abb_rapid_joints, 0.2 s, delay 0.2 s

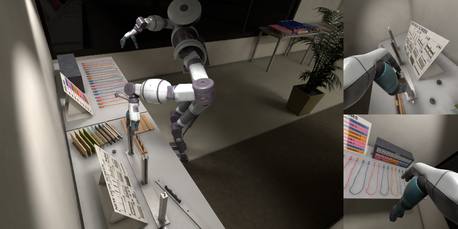R joints 21 86 9 132 -113 71 -136, 562 -407 351, 0 0 -100, 100 0 0, 119, tips 21 -14 152, 30 130 154, 6 130 155. L joints 76 97 -68 124 55 -101 152, 451 659 240, 22 12 -97, 47 -88 0, 27, tips 21 -26 153, 22 -91 155, 9 -55 89. Torso joints 480. Base. Camera 309 1618 1150, -9 -77 -63, -100 5 8
T_ROB_R: MoveAbsJ [21.1,86.1,9.4,131.6,-112.9,70.6,-136.1], vmax, fine, tool0;
T_ROB_R: g_MoveTo 119.0;
T_ROB_R: Set_thumb [21.3,-13.5,151.9];
T_ROB_R: Set_index [29.9,129.6,153.6];
T_ROB_R: Set_middle [5.7,130.3,154.5];
T_ROB_L: MoveAbsJ [75.8,97.3,-67.8,123.9,54.7,-100.6,152.0], vmax, fine, tool0;
T_ROB_L: g_MoveTo 26.7;
T_ROB_L: Set_thumb [21.1,-26.0,152.8];
T_ROB_L: Set_index [22.0,-90.8,155.0];
T_ROB_L: Set_middle [8.6,-55.3,89.5];
Set_torso [480.5];
Set_base [0.0,0.0,0.0];

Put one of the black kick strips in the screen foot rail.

T_ROB_R: MoveAbsJ [20.9,85.6,9.8,131.6,-112.9,71.0,-136.4], vmax, fine, tool0;
T_ROB_R: Set_thumb [21.3,-13.4,152.0];
T_ROB_R: Set_index [30.0,129.5,153.6];
T_ROB_R: Set_middle [5.7,130.2,154.5];
T_ROB_L: MoveAbsJ [76.9,98.1,-65.9,124.5,56.2,-102.4,150.6], vmax, fine, tool0;
T_ROB_L: g_MoveTo 26.5;
T_ROB_L: Set_thumb [21.0,-25.8,152.8];
T_ROB_L: Set_index [22.1,-90.2,154.3];
T_ROB_L: Set_middle [8.6,-54.1,93.0];
Set_base [0.0,0.1,0.0];
